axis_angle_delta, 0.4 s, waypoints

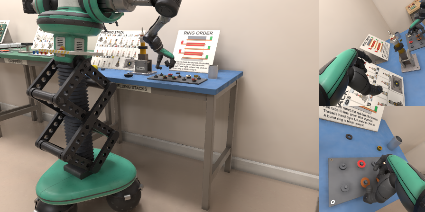R 390 -281 808, 7 12 -99, 87 -49 0, 27, tips 16 18 107, 17 76 108, 6 44 74, -10 41 66, -21 39 60. L 454 216 1040, 21 -37 -91, -46 78 -43, 47, tips 15 -4 125, 15 -90 125, 7 -43 74, -10 -40 66, -22 -39 60. Base. Camera -790 -1147 1049, 76 58 -30, 61 -79 -1

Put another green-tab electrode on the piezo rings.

right position: -0.2 -0.2 -0.8; rotation: -0.08 0.32 -0.94 0.5; gripper: 2.4; thumb: 0.0 0.3 0.0; index: 0.0 -0.3 0.0; middle: 0.0 0.0 0.0; ring: 0.0 0.0 0.0; little: 0.0 0.0 0.0
left position: 0.0 0.0 0.0; gripper: 4.8; thumb: 0.0 0.0 0.0; index: 0.0 0.0 0.0; middle: 0.0 0.0 0.0; ring: 0.0 0.0 0.0; little: 0.1 0.0 -0.1
base: 0.0 0.0 0.0
